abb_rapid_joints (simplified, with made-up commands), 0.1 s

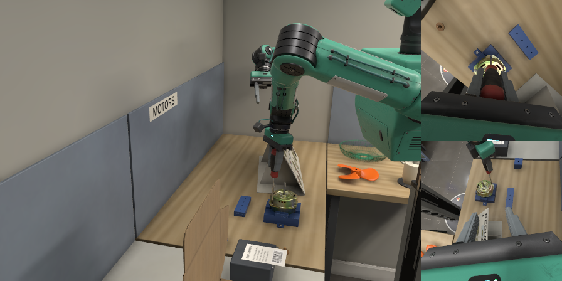R joints 84 86 -78 121 -52 72 -59, 435 -315 1213, 0 67 -74, 100 0 0, 50. L joints 111 3 -121 112 -84 57 -57, 433 -54 1049, 7 2 -100, 36 -93 1, 29. Torso joints 769. Base. Camera 660 1187 1563, -1 -95 -32, -100 1 0
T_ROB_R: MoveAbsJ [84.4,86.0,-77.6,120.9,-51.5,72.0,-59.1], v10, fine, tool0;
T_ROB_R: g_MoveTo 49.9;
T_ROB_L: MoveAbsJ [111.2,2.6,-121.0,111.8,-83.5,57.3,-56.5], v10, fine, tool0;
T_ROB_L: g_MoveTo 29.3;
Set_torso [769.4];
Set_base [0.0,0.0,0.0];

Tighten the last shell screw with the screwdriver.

T_ROB_R: MoveAbsJ [84.4,86.1,-77.6,121.0,-51.5,72.0,-59.1], v10, fine, tool0;
T_ROB_L: MoveAbsJ [112.9,2.5,-119.8,111.8,-80.9,59.0,-50.5], v80, fine, tool0;
T_ROB_L: g_MoveTo 0.4;
Set_base [0.1,0.0,0.0];
